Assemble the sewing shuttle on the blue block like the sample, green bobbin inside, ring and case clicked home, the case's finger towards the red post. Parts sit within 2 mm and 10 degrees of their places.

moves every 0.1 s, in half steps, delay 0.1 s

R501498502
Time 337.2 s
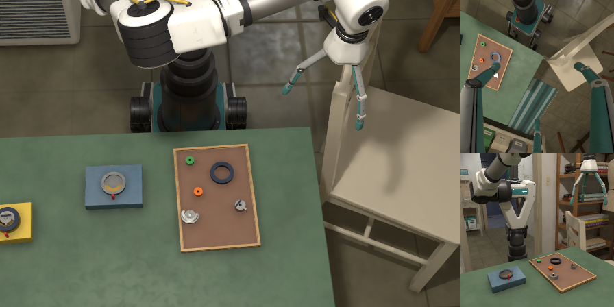C562 R572818455500600500600500503175t500404700i583548700m417548700e482756443

R492504497500496500500t500506500i495497500m505497500
R481512491500488500500t500512500i490494500m510494500
R463526479500478500500t500512500i490494500m510494500
R445538467500468500500t500511500i491495500m509495500
R432548457500460500500t500511500i490495500m510495500
R424552454500458500500t500511500i490495500m510495500
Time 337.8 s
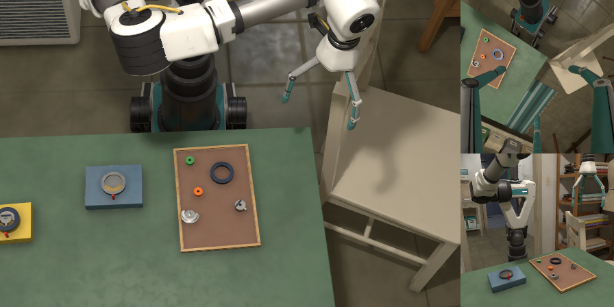C562 R566822451500600500599500515148t500420700i570540700m430540700e474761437

R421554453500456500500t500511500i491495500m509495500e421544458
R421552453500458500500t500511500i491494500m509494500e421544462
R421552453498458501500t500511500i491494500m509494500
R421552453498458501500t500511500i490494500m510494500
R422554451498458501500t500511500i490494500m510494500
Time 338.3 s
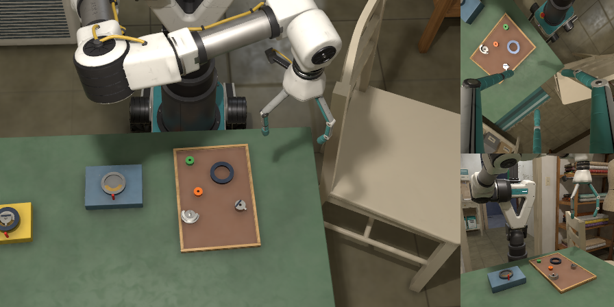C562 R550833441501600500590499543112t500438700i555531700m445531700e458770429

R422554451501458502500t500511500i490494500m510494500
R423554452501460502500t500511500i490494500m510494500
R423552452501460502500t500512500i490494500m510494500
R424552454498460501500t500512500i490494500m510494500
R423554452498460501500t500512500i489494500m511494500
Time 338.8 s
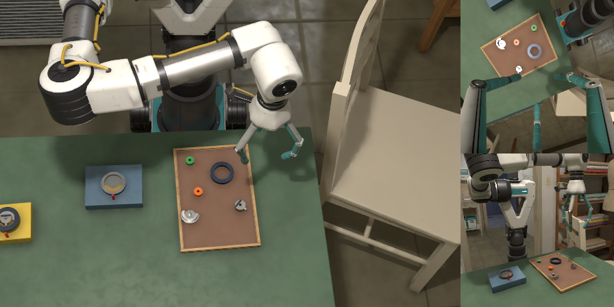C562 R535844431500600501574499567075t500457700i539522700m461522700e442781426

R423556452498458501500t500502499i497499499m503499499
R424556454500458500500t500514497i482490496m518490496e423542503
R426556453500458500500t500503500i497499500m503499500e422546505
R426556453501458502500t500510499i488493498m512493498e427544507
R426558453499458503500t500496502i505503502m495503502e430546510
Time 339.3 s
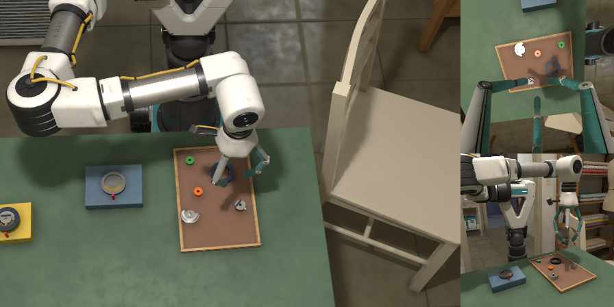C562 R519856421501600500552499585044t500471699i524514698m476514698e426790426

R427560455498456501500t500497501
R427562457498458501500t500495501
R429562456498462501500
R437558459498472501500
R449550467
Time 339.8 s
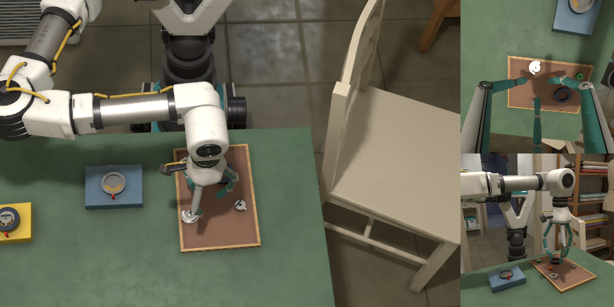C562 R504868411500600500526500597051t500468700i528516700m472516700e413799429

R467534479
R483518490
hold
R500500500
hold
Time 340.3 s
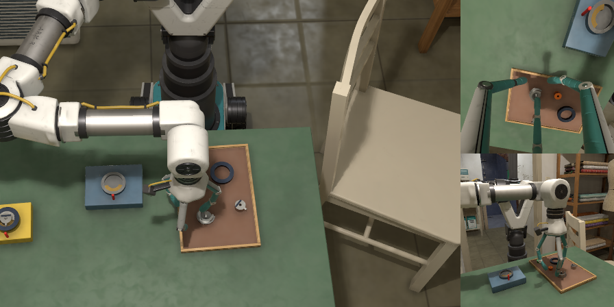C562 R498874408500600500521500598051t500468700i528516700m472516700e409802430

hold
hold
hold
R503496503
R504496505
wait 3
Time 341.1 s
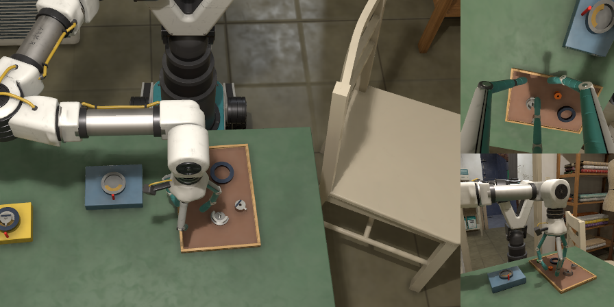C562 R499874408500600500521500598051t500468700i528516700m472516700e410802430

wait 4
R518498501
R537498500500504500500
R565498499500518500500
R581498496501530502500e572496476
R581498496500530500500e573496478
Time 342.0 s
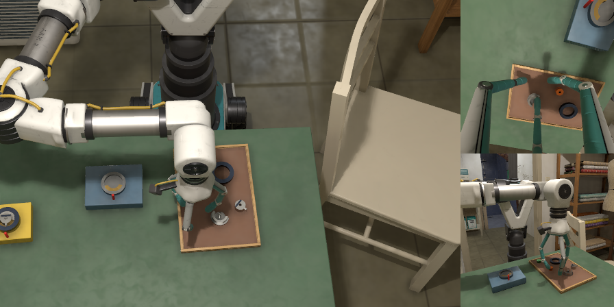C562 R505874407500600500526500597051t500468700i528516700m472516700e417802427

R570498496500520500500
R546498500
hold
hold
hold
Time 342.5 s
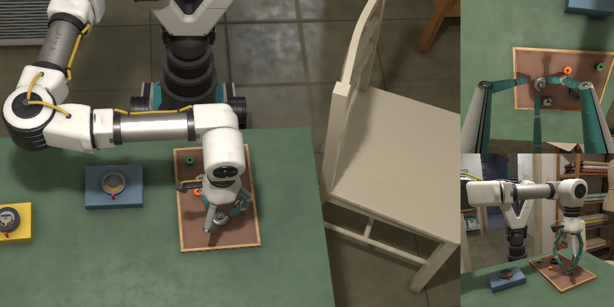C562 R515874407500600500537500593051t500468700i528516700m472516700e425801425

hold
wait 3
R503514501
R503528501
R501538502
R501538502
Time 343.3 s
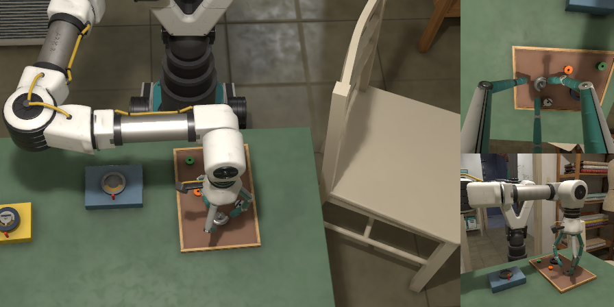C562 R515876407500600500537500593051t500468700i528516700m472516700e425803425

R501530502
R501520502
R503510501
hold
hold
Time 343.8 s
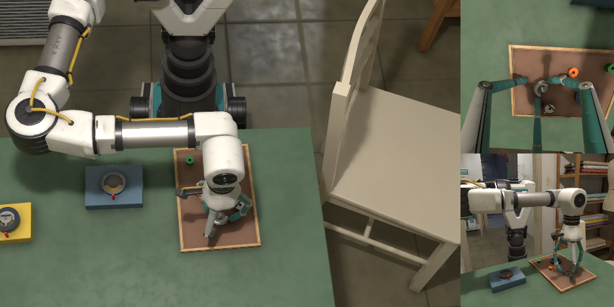C562 R515881407500600500536500593051t500468700i528516700m472516700e425806425

hold
hold
Rt500506500i495497500m505497500
R501498502t500511500i490494500m510494500
Rt500512500i490494500m510494500
Rt500512500i489494500m510494500
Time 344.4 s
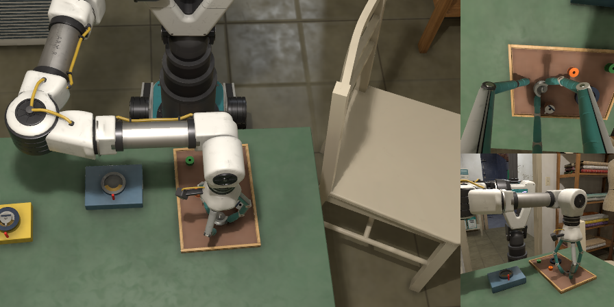C562 R515881407500600500536500593036t500478700i522512700m478512700e425806425

Rt500508500i498499499m502499499
Rt500502498i492497497m508497497
Rt500500498i491497496m509497496
Rt500499499
hold
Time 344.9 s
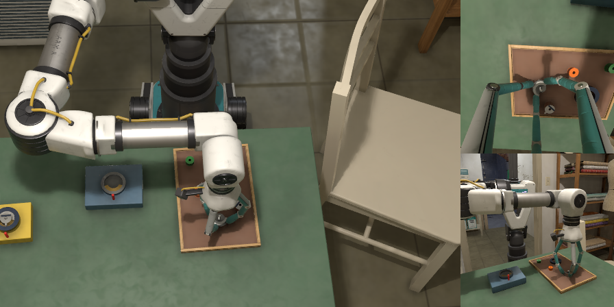C562 R515882407500600500537500593030t500484698i522509699m477509699e425806425

Ri491498498
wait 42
R501488502500504500500
R501470502500508500500
R495450504500526500500
R484434509500550500500e483462505
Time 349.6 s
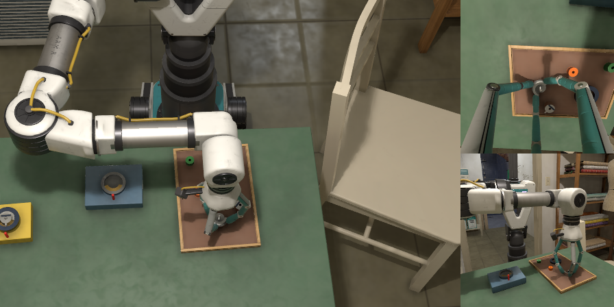C562 R515879407500600500539500592030t500484698i522509699m478509699e425805425

R469434513500574500500
R452442520500586500500
R441456525500592500500
R432472529501594502500
R426482530501594502500e427486527
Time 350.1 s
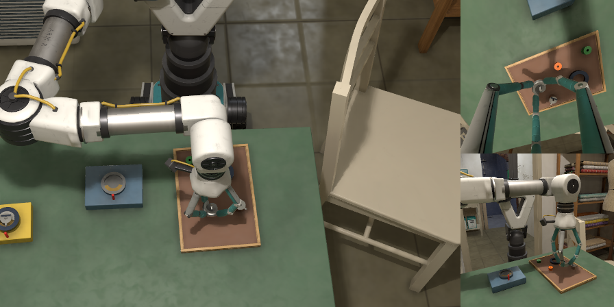C562 R507869410501600500579500561030t500484698i522509699m478509699e415798428

R424490530503594501500e424488530
R424494530502594499500
R425496532500594500500
R425498532501594502500
R425498532501594502500
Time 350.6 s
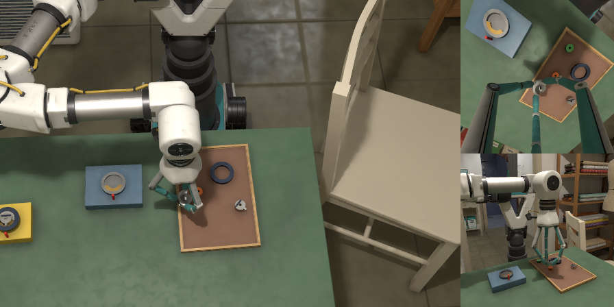C562 R492867415501600500600499501030t500484698i522509699m478509699e400797435

R424498530503594501500
R422498531501594502500e424492552
R422496531500594500500
R423498533500594500500
R425500532500594500500
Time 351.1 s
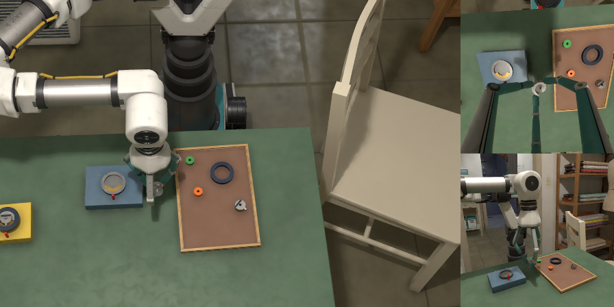C562 R476867421500600499580499440030t500484698i522509699m478509699e385796445

R425502532503594501500
R426504531503594501500
R426510531501594502500
R436522527500582500500
R452534520500560500500
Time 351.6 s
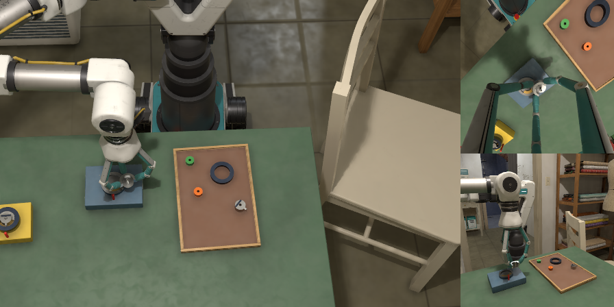C562 R460868427500600500527500404030t500484698i522509699m478509699e372798457

R471534513500534500500
R486524508501516502500
Re491500510
hold
hold
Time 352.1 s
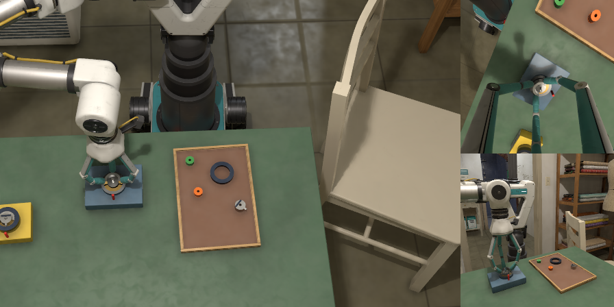C562 R455874429500600500507500400030t500484698i522509699m478509699e369800461

hold
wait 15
R503498501
R503500503
R503502503502500499500
R503504503
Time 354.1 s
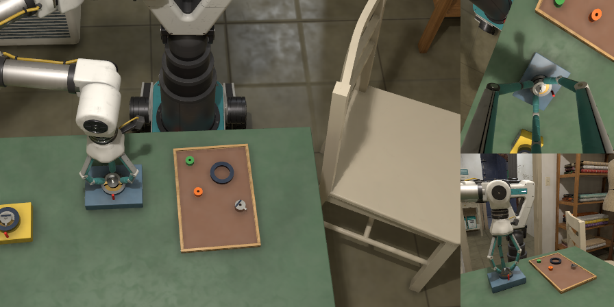C562 R455874429500600500507500400030t500484698i522509699m478509699e370799461

hold
R503504501
hold
R501504502
R501504502
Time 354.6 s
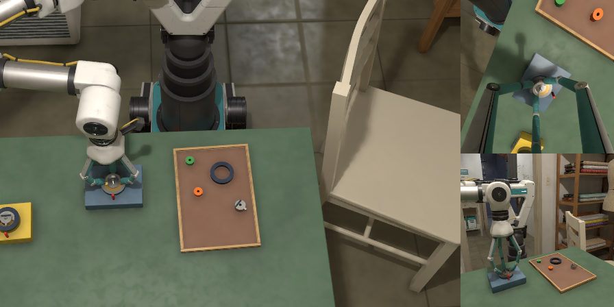C562 R455875429500600501507501400030t500484698i522509699m478509699e370800461

hold
hold
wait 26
R503498501t500499500i491499498m509499499
Rt500493500i497502499m503502499
R503496501t500484501i505507500m495507500
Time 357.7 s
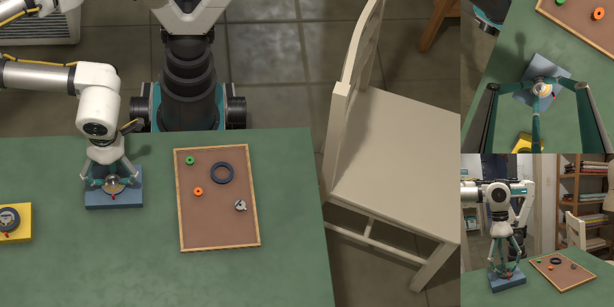C562 R455876429500600501507501400031t500482698i522509699m478509699e369800461

R503490503t500481501i510509500m490509500
R510474502t500486501i511508501m489509501
R522458506i507504500m494504500
R556452509498500501500i502501500m498501500
R593458515
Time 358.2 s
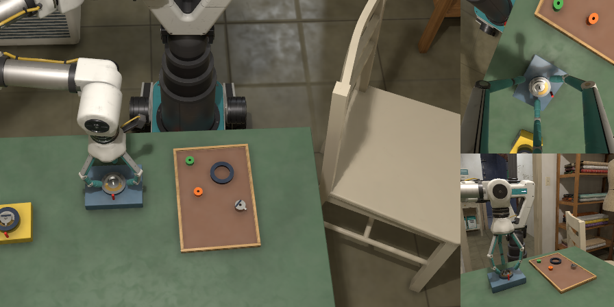C562 R458871430501600501507501400063t500463699i533519699m467519699e371798459

R623470517e588474410
R637484520e603480404
R641494520e615484407
R642502522e620494414
R640510523e624498423
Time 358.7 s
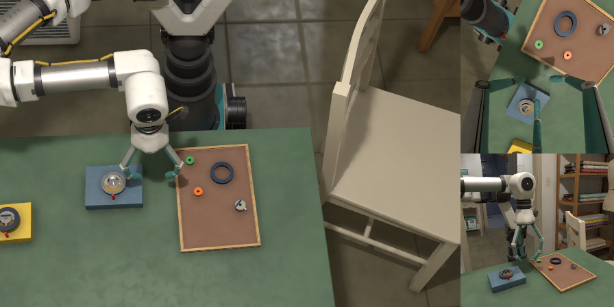C562 R481867432500600500507500400062t500463699i533519699m467519699e388794443

R640516523
R640522523497500499500
R635526521
R617526520
R593522515
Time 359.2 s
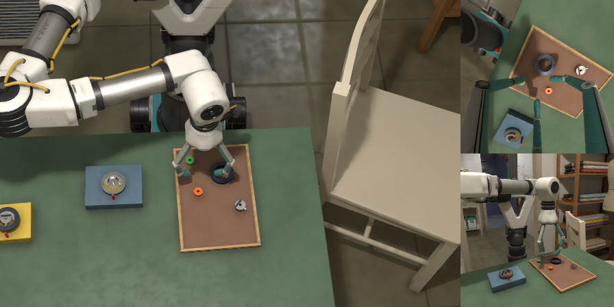C562 R508871436499600500507500400062t500463699i533519699m467519699e415794428

R559514512
hold
hold
hold
hold
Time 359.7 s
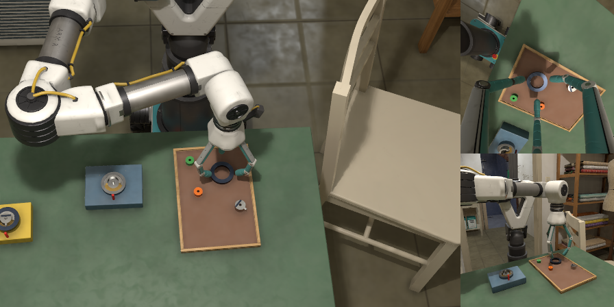C562 R518874438500600499507499400062t500463699i533519699m467519699e427797425

hold
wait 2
R501514502
R501530502
R501542502
R503542501
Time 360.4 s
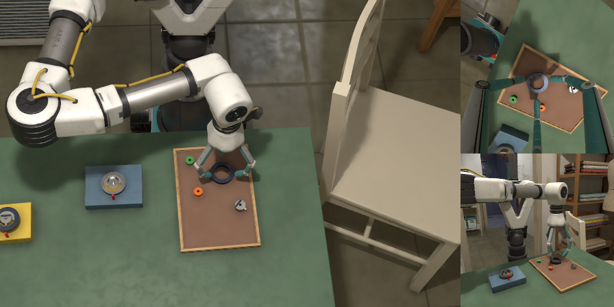C562 R517878438500600499507499400062t500463699i533519699m467519699e427799425

R503532501
R503522501
hold
hold
hold
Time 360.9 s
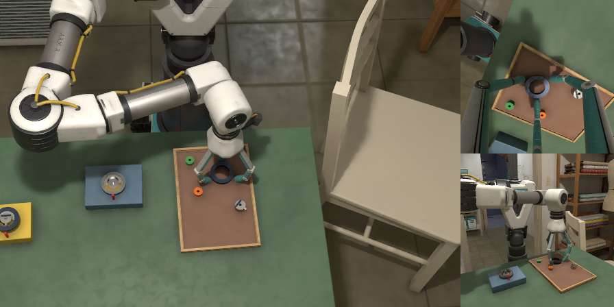C562 R518882438500600499507499400062t500463699i533519699m467519699e428802425

hold
Rt500505500i496498500m504498500
hold
Rt500505500i496498500m504498500
Rt500505500i496498500m504498500
Rt500501500i496498500m504498500
Rt500499500i496498500m499500500
Rt500504499i495497499m505497499
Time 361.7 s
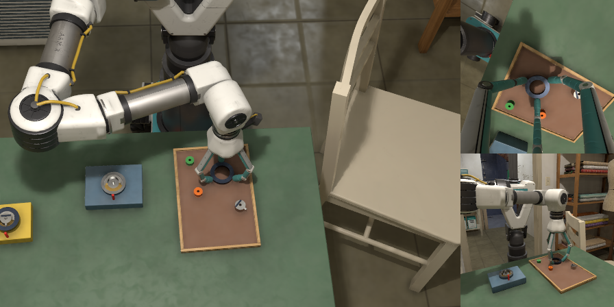C562 R518882438500600499507499400053t500467700i528516700m471517700e427802425

Rt500507498i493496498m507496498
hold
Rt500506499
R501488502m507496499
R501468502
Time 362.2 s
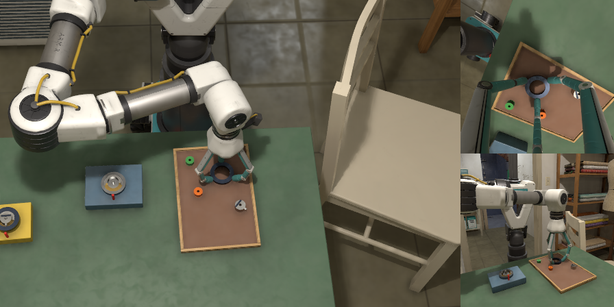C562 R518882438500600499507499400051t500468699i528516699m472516699e427802425

R487442499
R465420495e460448513
R433418492
R405434486
R384458484
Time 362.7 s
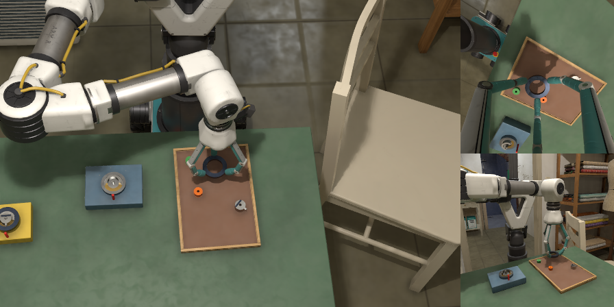C562 R509869436500600499507499400051t500468699i528516699m472517699e418794428

R375480482
R372490481
R370496480501500502500
R370496480e373508580
R370498480e381506588
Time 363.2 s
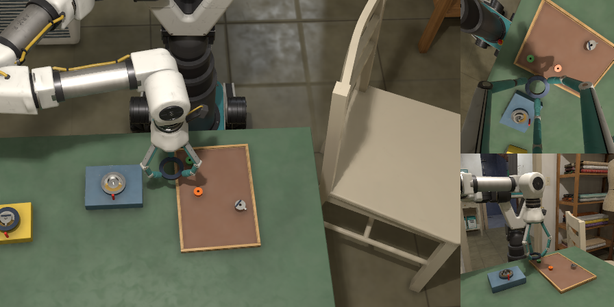C562 R486867432501600499507499400051t500468699i528516699m472517699e397794437

R370500480
R370506481501500502500
R386518483
R414530487m507495498
R447530494
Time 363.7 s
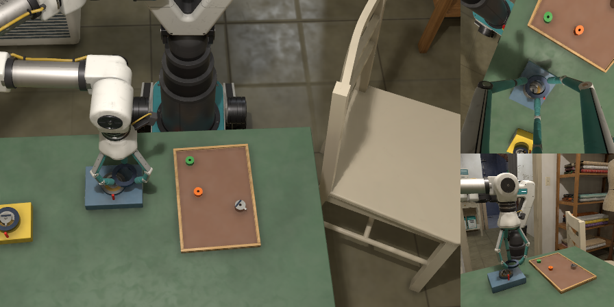C562 R459870428501600500507500400051t500468699i528516699m472516699e372798458

R475520498
hold
hold
hold
hold
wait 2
